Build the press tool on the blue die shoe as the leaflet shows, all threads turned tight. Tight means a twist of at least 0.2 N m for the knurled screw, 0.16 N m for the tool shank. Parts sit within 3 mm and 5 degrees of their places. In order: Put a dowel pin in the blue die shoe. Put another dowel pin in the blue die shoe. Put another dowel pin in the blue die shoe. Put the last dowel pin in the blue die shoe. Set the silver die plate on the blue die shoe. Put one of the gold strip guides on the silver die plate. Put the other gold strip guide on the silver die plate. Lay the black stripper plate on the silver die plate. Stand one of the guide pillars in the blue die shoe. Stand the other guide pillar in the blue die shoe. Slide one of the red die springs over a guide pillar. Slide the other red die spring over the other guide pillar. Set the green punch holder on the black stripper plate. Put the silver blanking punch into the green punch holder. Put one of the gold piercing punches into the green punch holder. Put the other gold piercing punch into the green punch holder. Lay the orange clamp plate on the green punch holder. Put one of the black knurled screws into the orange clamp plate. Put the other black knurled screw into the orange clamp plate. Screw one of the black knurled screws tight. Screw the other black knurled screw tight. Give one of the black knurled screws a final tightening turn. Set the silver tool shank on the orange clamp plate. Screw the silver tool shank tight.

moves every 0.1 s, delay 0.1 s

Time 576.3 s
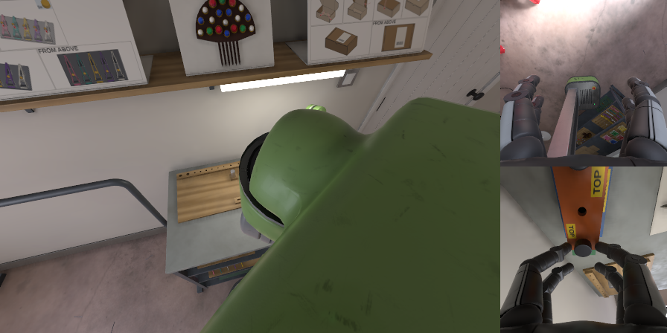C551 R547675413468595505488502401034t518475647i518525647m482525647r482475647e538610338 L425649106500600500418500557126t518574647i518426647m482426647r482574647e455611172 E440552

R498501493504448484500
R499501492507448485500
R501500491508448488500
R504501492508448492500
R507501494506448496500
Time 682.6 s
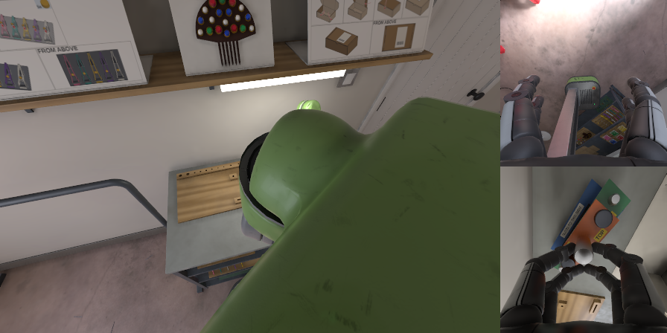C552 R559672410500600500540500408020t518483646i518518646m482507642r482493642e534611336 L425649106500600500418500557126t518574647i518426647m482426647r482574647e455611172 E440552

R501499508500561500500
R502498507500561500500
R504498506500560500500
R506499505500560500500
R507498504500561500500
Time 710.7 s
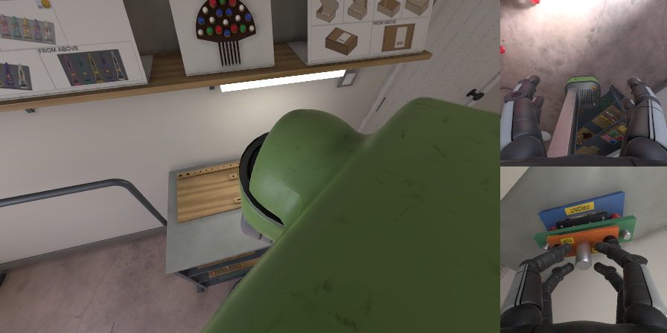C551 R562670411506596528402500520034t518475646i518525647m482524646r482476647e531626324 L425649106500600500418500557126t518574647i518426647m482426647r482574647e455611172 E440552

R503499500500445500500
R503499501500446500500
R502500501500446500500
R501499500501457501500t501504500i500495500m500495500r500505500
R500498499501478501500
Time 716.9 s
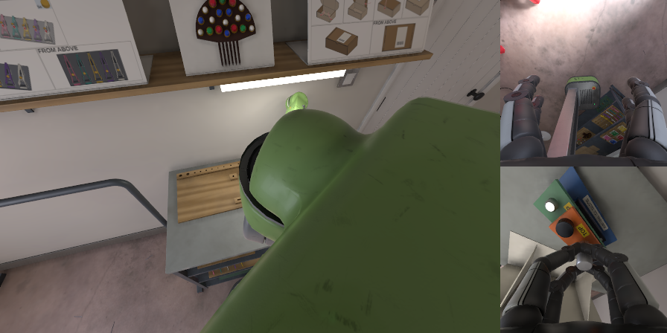C552 R562671411520596479570501571000t519492646i518501645m482507647r482497647e531600350 L425649106500600500418500557126t518574647i518426647m482426647r482574647e455611172 E440552

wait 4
Rt499522488i500475483m500469480r500528480
Rt499515492i500484489m500478487r500519487
Rt500507496i500494496m500488494r500509494
Rt500502499i500501500m500495498r500501498
Ri500502500m500495498r500501498
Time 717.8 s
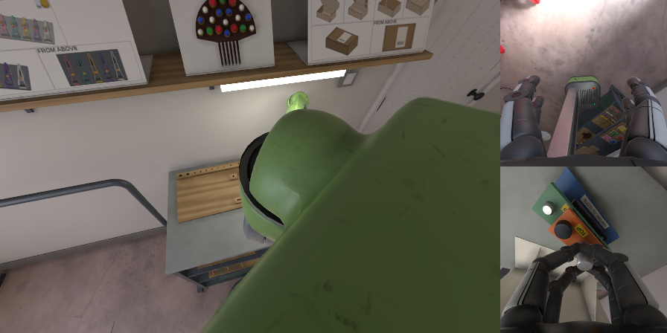C552 R562671411519596478574501567000t519490646i518500645m482508647r482496646e532598351 L425649106500600500418500557126t518574647i518426647m482426647r482574647e455611172 E440552

Rt500503499
Rt500503498i500502500m500495497r500502498
Ri500502500
R500499498500500500500
Rt500502499i500502500
hold
R501498499
Ri500502501m500494498
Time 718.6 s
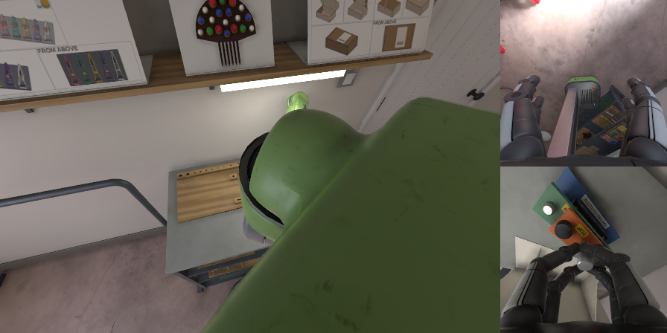C552 R562671411519596478574501567000t519489646i518501644m482508646r482495646e532598351 L425649106500600500418500557126t518574647i518426647m482426647r482574647e455611172 E440552

Ri500503501
Rt500497500i500508502m500499499r500498500
Rt500488501i500520503m500511500r500487501
Rt500482501i500528503m500519500r500479501
Ri500528503m500519500r500480500
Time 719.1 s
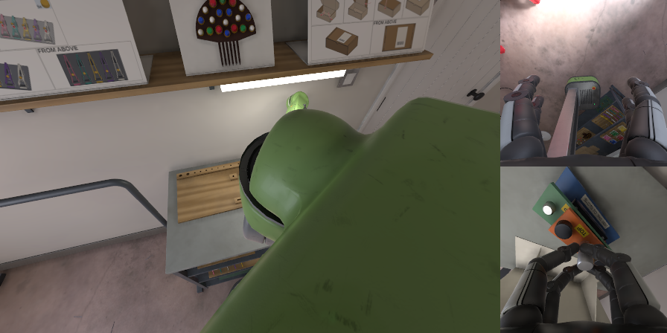C552 R562671411519596478574501567002t519485646i518503644m482510646r482492646e532598351 L425649106500600500418500557126t518574647i518426647m482426647r482574647e455611172 E440552

Rt500492500i500515501r500487500
Rt500498500i500505500m500505500
Rt500501500i500499500m500501500r500499500
Rm500499500
Rt500502500
Ri500499500
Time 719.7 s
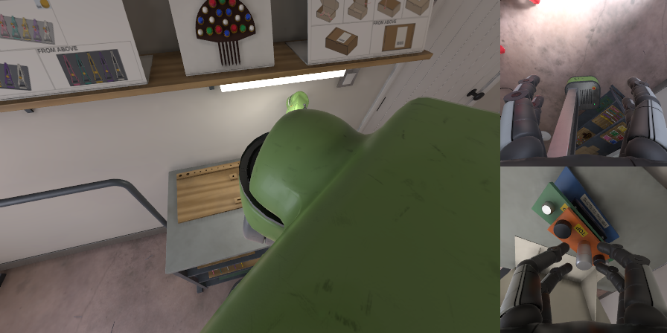C552 R562671411519596478574501567040t519472647i518528647m482527646r482473646e532598351 L425649106500600500418500557126t518574647i518426647m482426647r482574647e455611172 E440552

R500492499500497499500i500499500
R500483500500493499500
R499476498500489500500i500499500
R498472495500486500500t500501500i500499500m500499500r500501500
R496474492500484500500
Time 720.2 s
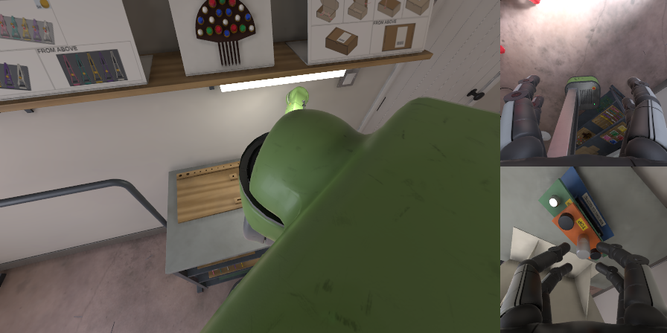C552 R562663411522596481565500576038t519473647i518527647m482527646r482473646e530602349 L425649106500600500418500557126t518574647i518426647m482426647r482574647e455611172 E440552

R495478490500482500500
R494482488499482500500
R494483488499482500500
R494484488499483500500
R495486489499485500500
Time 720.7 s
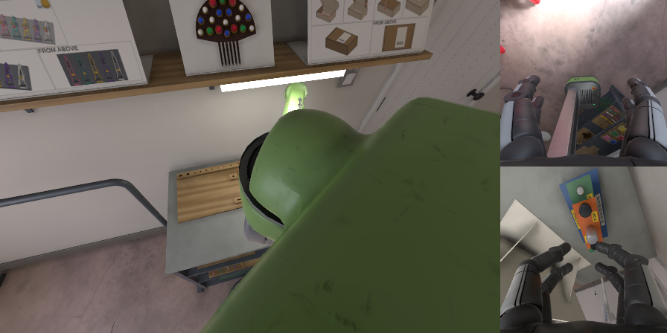C552 R559653407527596490537499593037t519474647i518526647m482526646r482474646e527610341 L425649106500600500418500557126t518574647i518426647m482426647r482574647e455611172 E440552

R496490492499489500500
R498494496499494500500
R499497498499497500500
hold
R500499499
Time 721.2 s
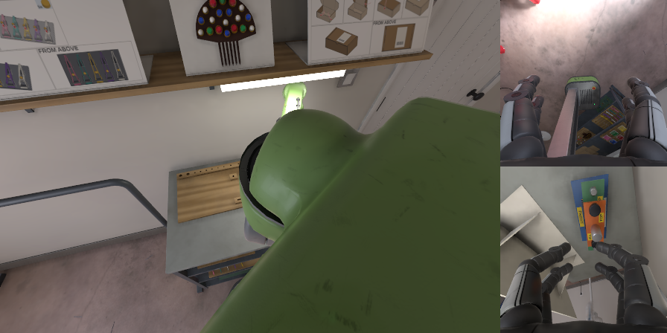C552 R558649404528596493523500597037t519474647i518526647m482526646r482474646e525612336 L425649106500600500418500557126t518574647i518426647m482426647r482574647e455611172 E440552

hold
hold
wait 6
R500500499
hold
hold
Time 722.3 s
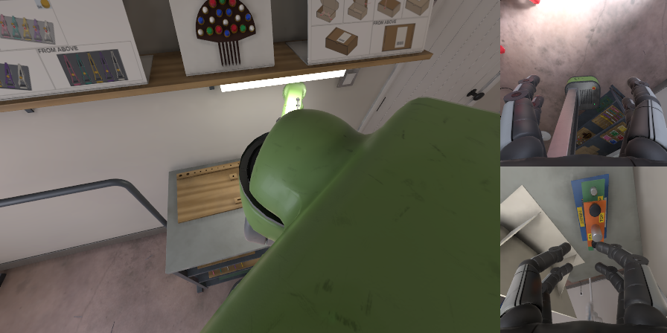C552 R558649404528596493523500597037t519474647i518526647m482526646r482474646e525612336 L425649106500600500418500557126t518574647i518426647m482426647r482574647e455611172 E440552

hold
hold
hold
hold
hold
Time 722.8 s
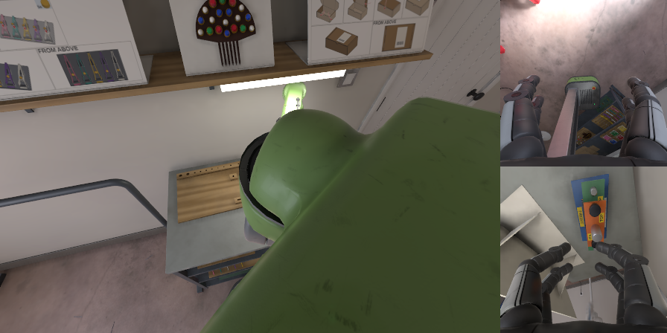C552 R558649404528596493523500597037t519474647i518526647m482526646r482474646e525612336 L425649106500600500418500557126t518574647i518426647m482426647r482574647e455611172 E440552

hold
hold
